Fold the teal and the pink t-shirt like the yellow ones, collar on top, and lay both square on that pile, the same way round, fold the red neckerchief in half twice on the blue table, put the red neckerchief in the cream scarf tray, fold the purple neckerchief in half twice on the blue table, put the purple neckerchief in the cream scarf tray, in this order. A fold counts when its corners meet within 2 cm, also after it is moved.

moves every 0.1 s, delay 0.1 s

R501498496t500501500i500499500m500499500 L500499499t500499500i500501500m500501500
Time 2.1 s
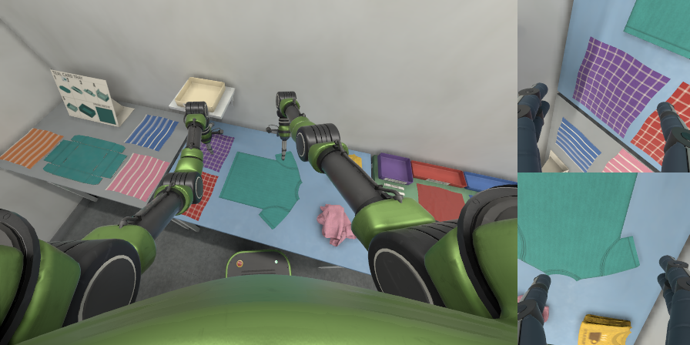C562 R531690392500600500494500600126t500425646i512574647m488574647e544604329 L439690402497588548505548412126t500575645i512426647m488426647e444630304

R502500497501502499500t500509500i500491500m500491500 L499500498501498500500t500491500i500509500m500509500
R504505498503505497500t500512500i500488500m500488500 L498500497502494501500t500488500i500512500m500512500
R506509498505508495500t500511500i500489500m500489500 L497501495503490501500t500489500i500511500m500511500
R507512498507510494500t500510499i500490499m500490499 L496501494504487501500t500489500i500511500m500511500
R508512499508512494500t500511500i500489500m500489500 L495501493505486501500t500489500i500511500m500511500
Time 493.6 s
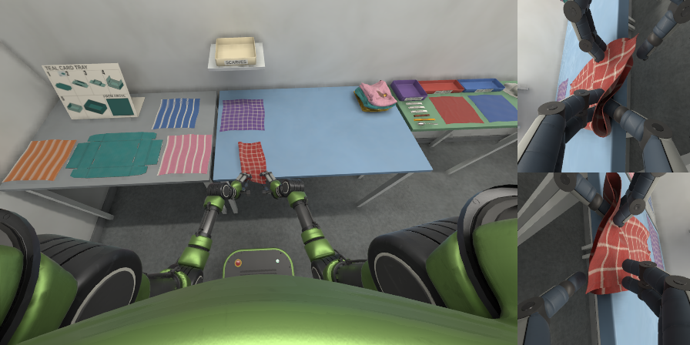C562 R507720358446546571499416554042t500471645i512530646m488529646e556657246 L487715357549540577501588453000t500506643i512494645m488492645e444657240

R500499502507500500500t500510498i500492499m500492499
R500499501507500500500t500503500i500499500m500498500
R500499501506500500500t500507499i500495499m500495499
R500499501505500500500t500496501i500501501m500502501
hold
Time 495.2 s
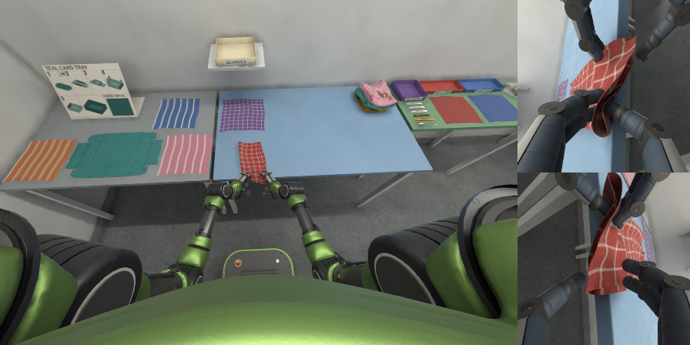C562 R507720357446543573498413550045t500468645i512530647m488531647e556657245 L487715357549540577501588453000t500506643i512494645m488492645e444657240

R500500493492500500500t500496501i500504500m500504500
R500499494490500500500i500504500m500503500
R500499493489500499500t500496500i500504500m500504500
R500499493489500499500
R500500493489500499500t500497500i500503500m500504500
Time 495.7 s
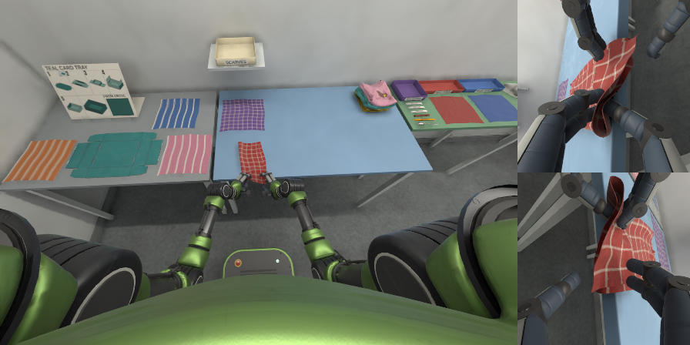C562 R507720355447551567498420560055t500463646i512536647m488535647e556657246 L487715358549540577501588453000t500506643i512494645m488492645e444657240

R500500493489500500500t500497500i500503500
R499499494490500500500t500497500i500503500m500504500
R499500496493500500500
R499501497495500500500m500502500
R500503498
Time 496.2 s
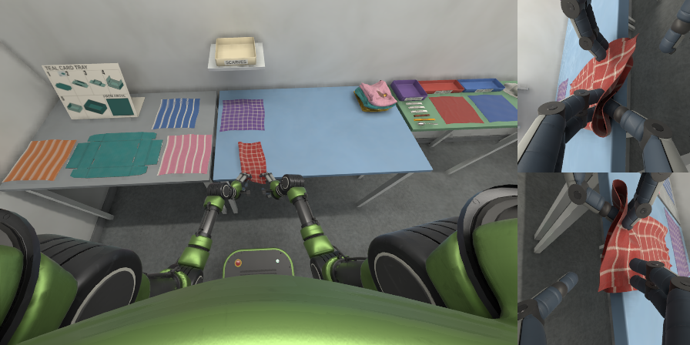C562 R507720353447560560498428569063t500459646i512539647m488540647e555657249 L487715357549540577501588453000t500506643i512494645m488492645e444657240

R500504499
R500505499
R500505500
R500504501 L500499500
R500502503 L500499501
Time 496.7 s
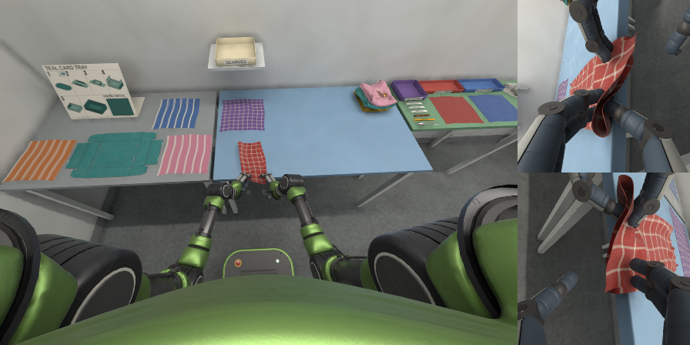C562 R507722353447561559498429571064t500459646i512539647m488540647e555657250 L487715357549540577501588453000t500506643i512494645m488492645e444657240

R500501504
R500500505m500499500 L500499502
R500500505m500498500 L500499502
R500500505 L500498502
R500500505 L500498502
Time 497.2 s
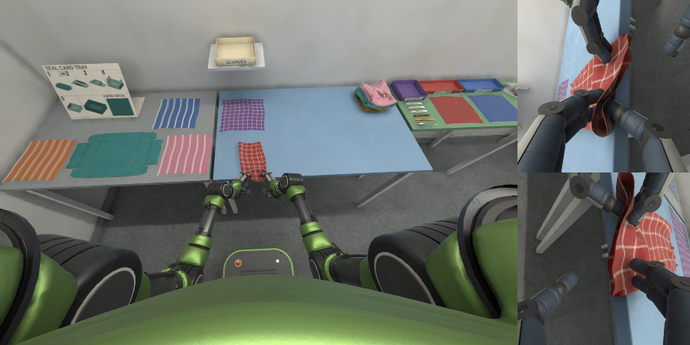C562 R507722354447561559498429571064t500459646i512539647m488541647e554656251 L487715358549540577501588453000t500506643i512494645m488492645e445657241

R500500505m500497500
L500499501
hold
hold
Rm500497500
hold
